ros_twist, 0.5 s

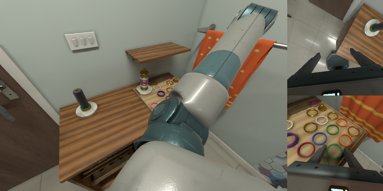R 22 -766 26, 2 -64 -77, -100 -2 -1, 76. L 602 -27 305, 0 0 -100, 0 -100 0, 128. Base. Head -66 41. Camera 87 -81 604, 30 -69 -66, -92 -40 0

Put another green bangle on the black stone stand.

right_twist: {linear: {x: 0.000, y: 0.000, z: -0.001}, angular: {x: 0.00, y: 0.00, z: 0.00}}
right_gripper: {position: 0.060}
left_twist: {linear: {x: 0.000, y: 0.001, z: 0.000}, angular: {x: 0.00, y: 0.00, z: 0.00}}
left_gripper: {position: 0.128}
cmd_vel: {linear: {x: 0.000, y: 0.000}, angular: {z: 0.000}}
head: {pan: 0.00, tilt: 0.00}
